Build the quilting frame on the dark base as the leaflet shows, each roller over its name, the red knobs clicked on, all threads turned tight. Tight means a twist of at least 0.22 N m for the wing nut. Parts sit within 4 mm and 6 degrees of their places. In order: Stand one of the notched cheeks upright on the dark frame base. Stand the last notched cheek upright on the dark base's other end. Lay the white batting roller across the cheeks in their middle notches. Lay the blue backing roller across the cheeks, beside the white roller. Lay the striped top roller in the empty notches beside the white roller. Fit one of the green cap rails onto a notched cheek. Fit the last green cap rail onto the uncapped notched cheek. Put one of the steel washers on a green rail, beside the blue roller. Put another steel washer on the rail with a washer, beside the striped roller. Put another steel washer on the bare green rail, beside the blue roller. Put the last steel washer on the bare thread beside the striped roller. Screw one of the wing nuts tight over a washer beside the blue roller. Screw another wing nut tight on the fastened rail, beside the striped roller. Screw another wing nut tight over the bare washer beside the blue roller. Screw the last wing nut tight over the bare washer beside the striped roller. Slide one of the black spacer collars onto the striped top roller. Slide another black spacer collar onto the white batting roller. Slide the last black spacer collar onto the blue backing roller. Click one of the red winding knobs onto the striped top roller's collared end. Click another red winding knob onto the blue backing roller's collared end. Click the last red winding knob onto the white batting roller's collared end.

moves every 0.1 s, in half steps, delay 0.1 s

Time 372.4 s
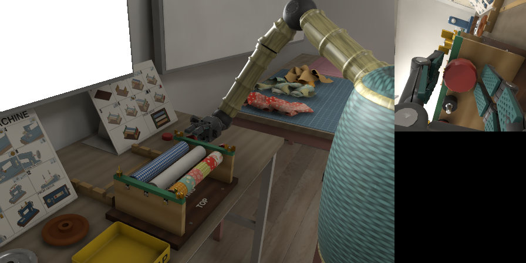C524 R504637533450500413500600500058e594533580

R510502545514502499500
R503502555529504498500e514460485
R491502555543504497500e505442471
R481506556552506498500
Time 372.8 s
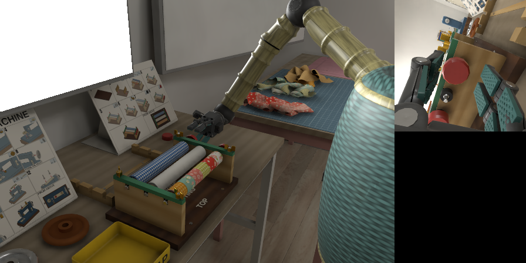C524 R506638544448513415501599515058e596525577

R477508556555506497500
R477508551556506496500
R477508547558508497500e484436440
R477510540558508497506e483444442
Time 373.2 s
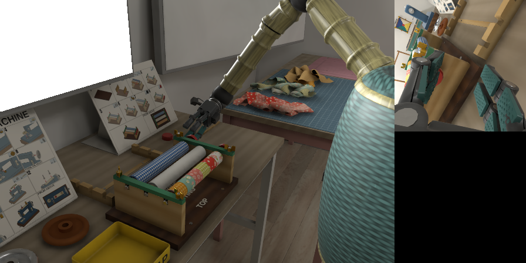C524 R501639556446547430504584554058e593511565

R478512538556506496500e478450439
R475512534555506497500
R476512533557508498497
R477512531558508497500
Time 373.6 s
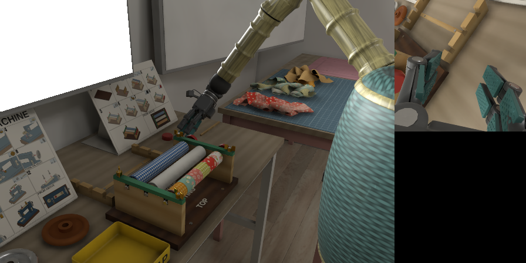C524 R496642565444571458508555583064e588502553

R477510531558508497500e486474460
R478510529556506496500e503486488
R481510528553506496500e524502523
R482508527550506497503e547526562
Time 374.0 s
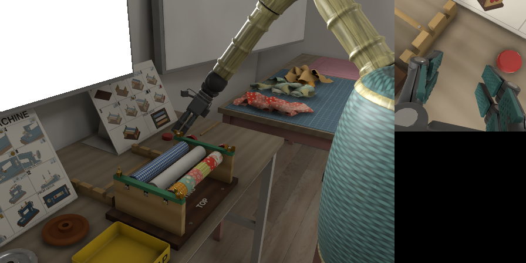C524 R491644572445583494514516598061e589499550

R479508532546512492500e519528543
R477510540543520486500e459514483
R477510528529520487500e423496437
R486506513507516488500e418486410
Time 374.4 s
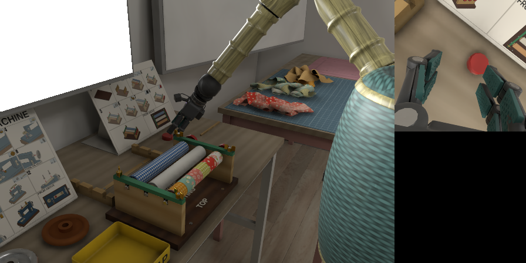C524 R486646580452584527523483596064e583501548

R490500513498514492500e445492435
R489498515495514493500e481504484
R491502511493512492500e506514525
R493504508492512490500e519520543
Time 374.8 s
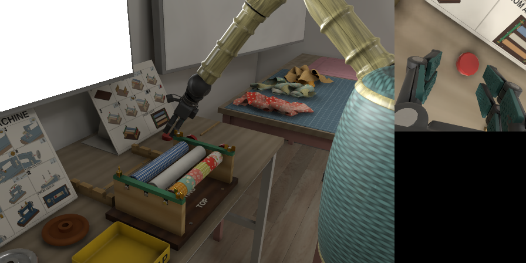C524 R484646583461587530532482593064e577502543

R494502510488516488500e526530559
R488502516480526483500
R485502521473534479500
R487502522466536478500
